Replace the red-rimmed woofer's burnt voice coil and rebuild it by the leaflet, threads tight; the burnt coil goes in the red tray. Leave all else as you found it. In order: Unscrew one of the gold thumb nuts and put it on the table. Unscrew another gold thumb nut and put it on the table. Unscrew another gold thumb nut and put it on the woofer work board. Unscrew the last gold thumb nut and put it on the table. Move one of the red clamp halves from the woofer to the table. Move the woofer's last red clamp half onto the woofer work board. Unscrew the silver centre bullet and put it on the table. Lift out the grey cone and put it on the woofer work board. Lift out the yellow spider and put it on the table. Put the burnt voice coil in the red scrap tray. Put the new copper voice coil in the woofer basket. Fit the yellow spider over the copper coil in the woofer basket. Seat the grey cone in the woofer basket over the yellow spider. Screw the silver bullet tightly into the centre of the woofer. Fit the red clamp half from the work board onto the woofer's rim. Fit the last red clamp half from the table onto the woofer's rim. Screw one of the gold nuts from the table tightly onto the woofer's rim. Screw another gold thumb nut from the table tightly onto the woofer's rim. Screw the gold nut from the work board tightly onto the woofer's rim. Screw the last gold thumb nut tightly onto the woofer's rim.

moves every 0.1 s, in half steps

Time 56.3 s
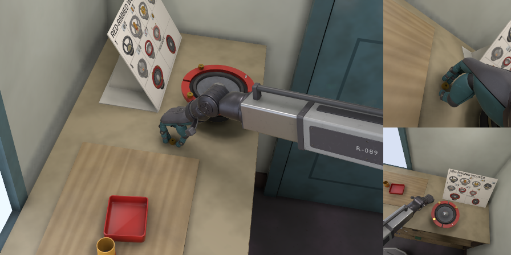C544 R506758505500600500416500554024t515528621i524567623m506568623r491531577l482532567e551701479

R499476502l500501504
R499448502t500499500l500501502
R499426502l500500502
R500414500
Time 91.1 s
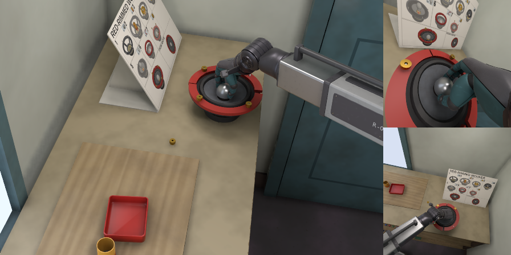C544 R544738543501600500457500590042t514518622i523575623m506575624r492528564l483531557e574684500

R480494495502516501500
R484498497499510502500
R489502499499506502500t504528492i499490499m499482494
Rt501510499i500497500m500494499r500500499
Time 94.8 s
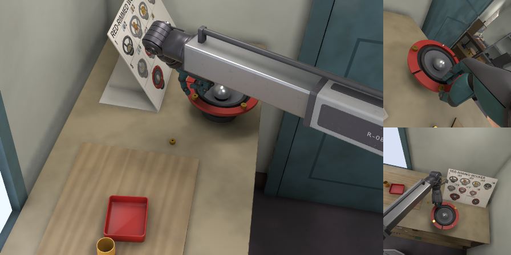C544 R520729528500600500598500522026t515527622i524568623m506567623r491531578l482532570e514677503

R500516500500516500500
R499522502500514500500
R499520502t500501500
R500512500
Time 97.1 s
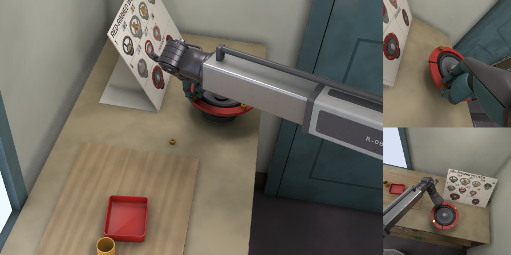C544 R520733527501600499558500581009t515535621i523559622m505560622r492528567l484530558e527680489

R502498501500394500500t502517493l500501499
R502498501499394502500
R502498501499396502500r500500497
R502498501499394502500t501516493i499493498m500493497
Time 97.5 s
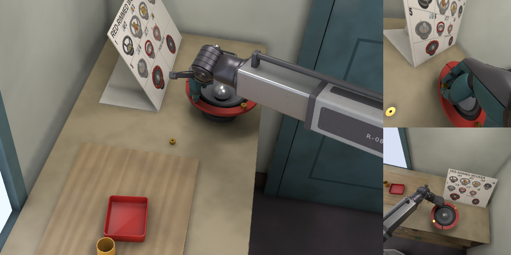C544 R520733527501600499483501599009t515535621i524558622m505559622r492529565l483531557e548680486

R502498501499394502500t501515494i499494498
R502498501498396504500
R502498501498396504500t502513495m501494497
R499498502498396504500t502512496i498495499
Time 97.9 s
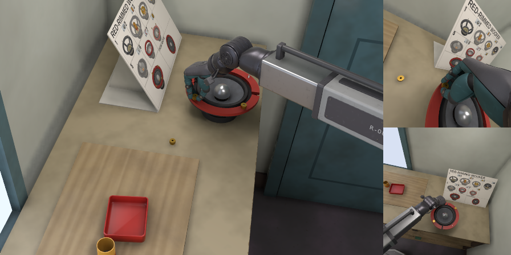C544 R521733527502600500418501558008t514536621i524559622m506560622r492528564l483531557e562680496

R499498502496394503500t502511496m500494498
R499498502496394503500
R499498502497396501500t502513495
R499498502497394501500t503515494i499494498m500493497
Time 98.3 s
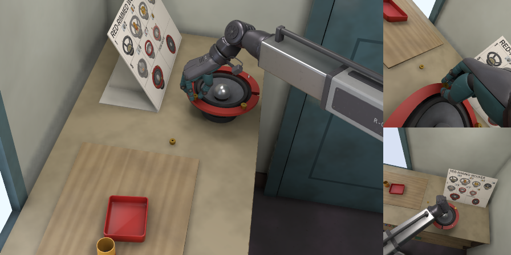C544 R521733528501600501402501483009t514535621i523559622m506560623r492528564l483531557e563680516

R497498501496394500500
R496500503496394500500
R497500501496396500500t502518493i498492498m500492496
R497498501496396498500t502519492i498490497m500491496
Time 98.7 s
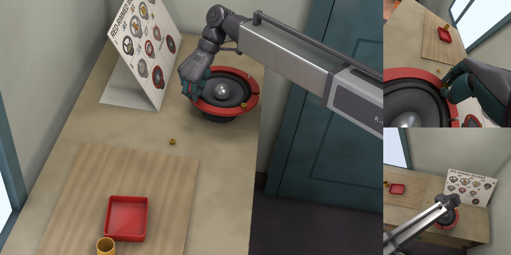C544 R521733528500600501443501418009t515535621i524559622m506559622r492528564l483531557e549680532

R497498501496418498500t501510497i499495499m500496499r500500499
R497498501496460498500t500499500i501500500m500500501r500500501l499500500
Rt500499500i500501500m500501500r499500500l500500499
Rt500499500r500500499l501500500
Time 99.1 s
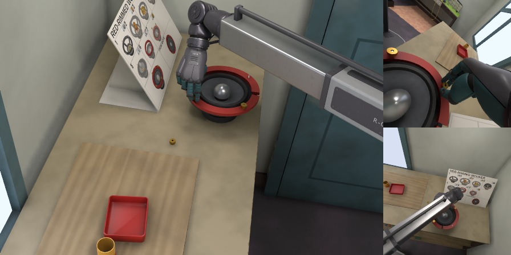C544 R520733528500600500477500403012t515534622i524560622m506560623r492528565l482531556e539680537

Rt500499500i500501500m500501499r500500499l501500500
Ri500502500m500501500
Rt500497500i500504500m500504500
hold
Rt500497500r500500501l500500502
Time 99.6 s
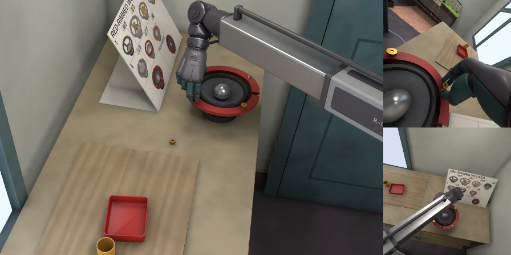C544 R520733528500600500477500403018t515531622i524564623m506564623r492528564l483531556e539680537

Rt500498500i500502500m500502500r500500505l500499505
Rr499501509l499501507
Rt500499500l499501510
Ri500501500m500501500l500501508
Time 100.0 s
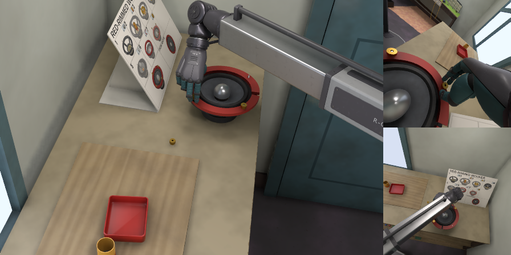C544 R520733528500600500477500403021t515529622i524565623m506566623r492529572l482531563e539680537

Rr500502505l500501507
Rr500501503
Rr500501502
Rr500501501l500501502
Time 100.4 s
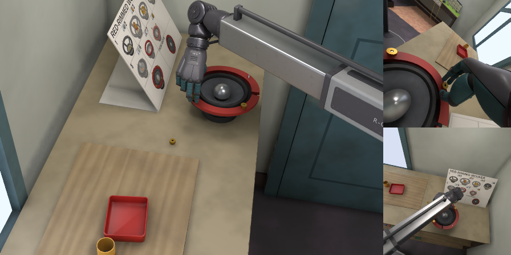C544 R520733528500600500477500403022t515529622i524566623m506567623r492531577l482532569e539680537

R500500500502522501500
R501500498502564501500
R501500498500594500500
R501498498500604500500
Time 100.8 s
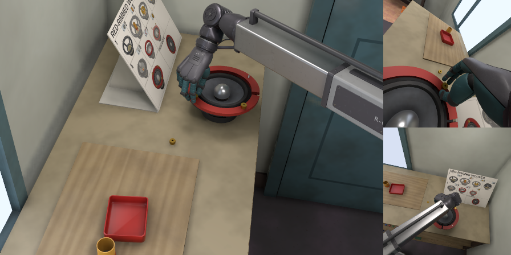C544 R520733528501600500432500426022t515529622i524566623m506567623r492532578l482532570e549680533

R501498498502606501500
R501498498502606501500
R501498498502606501500
R500498500504604502500
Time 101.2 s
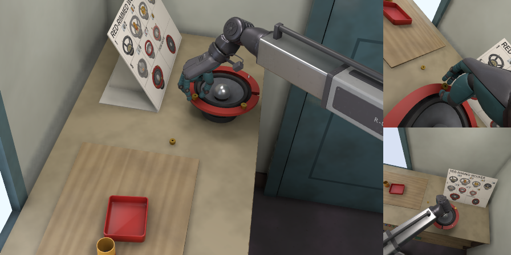C544 R521732528501600499400501497022t515529622i524566623m506567623r492532578l482532570e563679516

R500498500504606500500
R501498498503606499500
R499500497504606500500
R496500498504604500500
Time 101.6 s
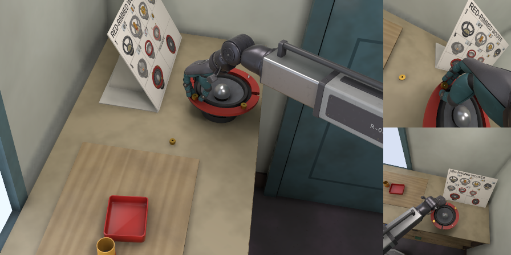C544 R521732527501600498421502562022t515529622i524566623m506567623r492532578l482532570e562679496

R496500500504604500500
R497500501504606500500
R497500501505606498500
R497500501504604497500
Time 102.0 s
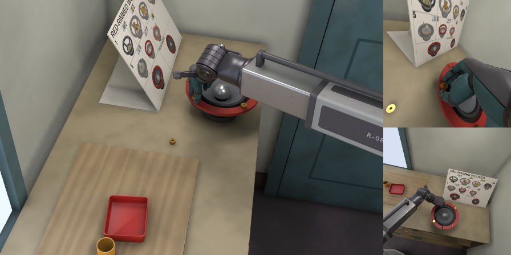C544 R521732527500600499487501599022t515529622i524566623m506567623r492532578l482532570e548679485

R496500503504606497500
R496502503504606497500
R497502501501606498500
R497502501501606498500
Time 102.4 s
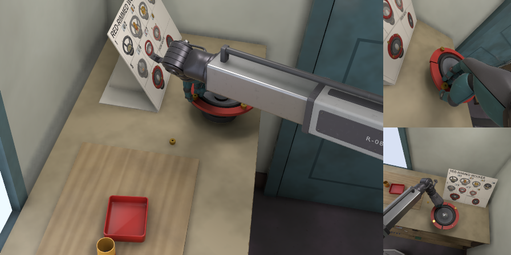C544 R520733527499600500569501572022t515529622i524566623m506567623r492532578l482532570e527680489

R499502502499606497500
R499502502499604497500
R499500502499582497500
R499498502499538497500
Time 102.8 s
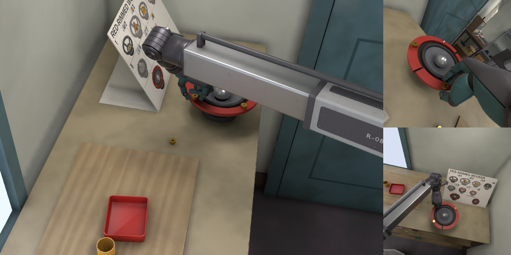C544 R520733527500600501599500515022t515529622i524566623m506567623r492532578l482532570e514681503

hold
R500500500498502499500
hold
hold
Rt500503500i500499500m500497500
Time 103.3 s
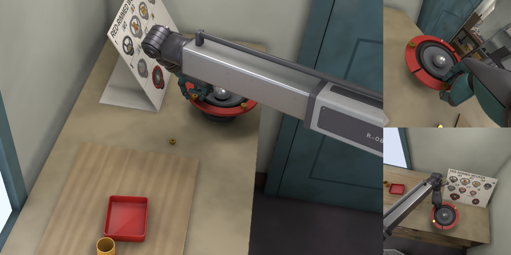C544 R520733527500600500599500513022t515529622i524566623m506567623r492532578l482532570e513681505

Rt500505500i500497500m500496500
Rm500496500
Rt500504500i500497500m500496500
Rt500503500i500497500m500496500
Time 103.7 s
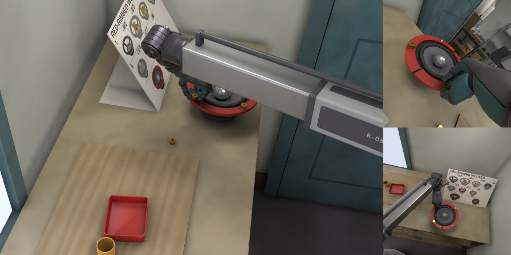C544 R520733527500600500599500513015t515533622i524564623m506563623r492532578l482532570e513681505

Ri500497500
Rt500499500i500497499
Rt501507497i499498499m500497498r500499499l501500500
Rt502516494i498495499m500493497r500499496l501499497
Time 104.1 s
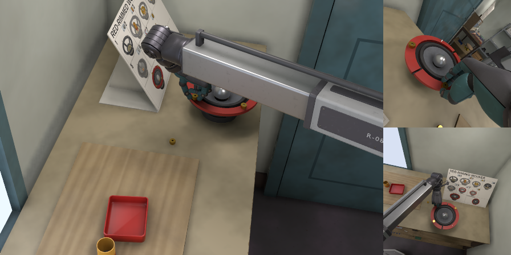C544 R520733527500600500599500513012t515534622i524561622m506560623r492532578l482532570e513681505

Rt502516494m500493497l502499496
R499500502500476500500i499494499r500499496
R502500501500434500500i499492498m500492497r500499496l502499496
R502498501500406500500r500499496l501499496
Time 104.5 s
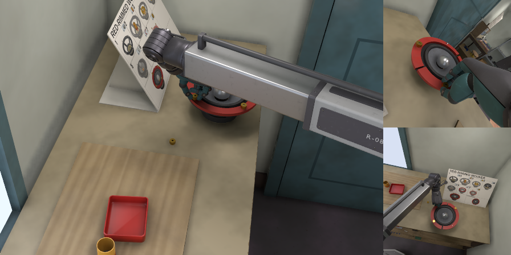C544 R520733527500600500593500536009t516536621i523561623m506559622r492530574l483531566e516681499

R502498501500398500500t501516494r500499496
R502498501500396500500t500518492i499492498m499492496r500499496l501499496
R502498501500394500500t501521491i499491498m499491496r500499496l501500496
R502498501500394500500r500499496
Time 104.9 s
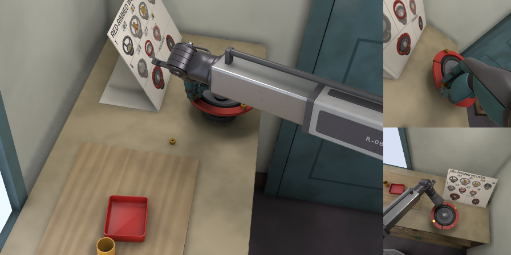C544 R520733527501600499541500591008t516536621i524560622m506558622r492529570l484530560e532680486

R502498501499396502500t500521491i498490497m500491496r500499496
R502498501499396502500t500518493i498492498r500500496l500501498
R501498503499396502500t499516494i499493498m500493497r500500496
R501498503498396504500t499514494i499493498
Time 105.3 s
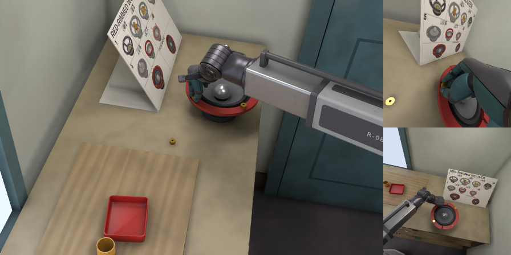C544 R521733527502600500464501593008t516537622i523561622m506558622r492529566l484531557e552680487

R500498500498394504500t498513495m500494498r500500497
R499500502498394504500t498511496i499495499m500495498
R499500502496396503500t498512495i499494498m500493497
R499498502496396503500t500516493i499492498m500491496
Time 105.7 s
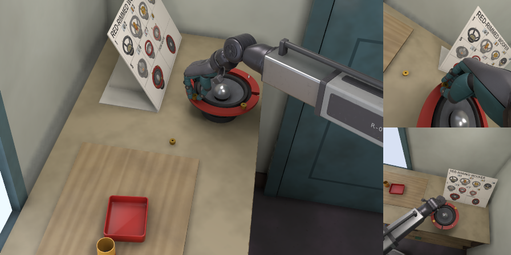C544 R521733528501600501408501540008t515537621i524561623m505559623r492528564l483531557e564679501

R497500501496396503500t500515494
R497500501496396500500t500516493m500490495
R497500501496394500500t500517492
R498500499496394500500t500517493i498493498
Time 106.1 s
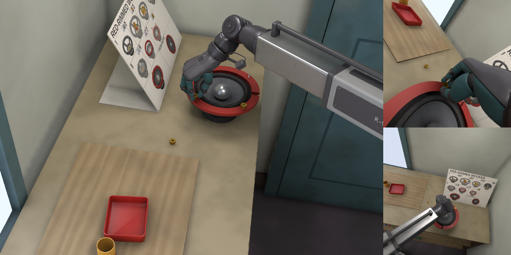C544 R521733528501600502407501464007t515537621i524560622m505559622r492528564l483531557e560680521

R498500499496394500500t500516493m500492496
R497500501496396500500
R497500501496396498500t500518492m500491496
R498500499497418496500t500509497i499496499m500495498r500500499
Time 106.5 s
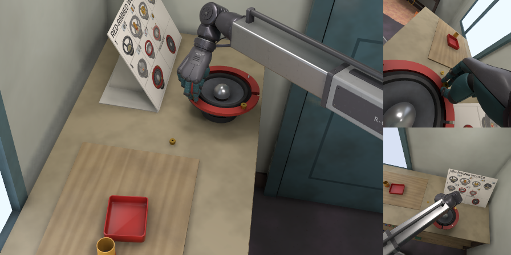C544 R521733528499600501461501408008t515537621i524560622m505559622r492528564l483531557e544680535

R498500499497460496500t500499500i500499500m500499500r500500501
Ri500501500m500501500r499500500
R498500499498500499500t500499500r500500499
Ri500501500m500502500r500500499
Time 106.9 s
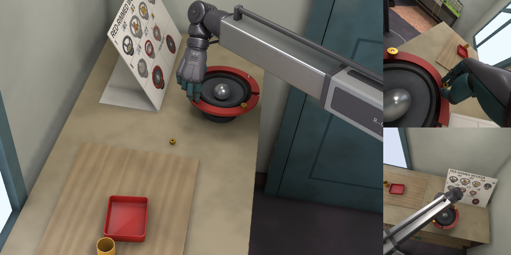C544 R520733528500600500477500403011t515534622i524561623m505560622r492528565l483531557e539680536

Rt500499500i500501500
Rt499496500i500505500m500505500
hold
Ri500503500r500500501l500500501
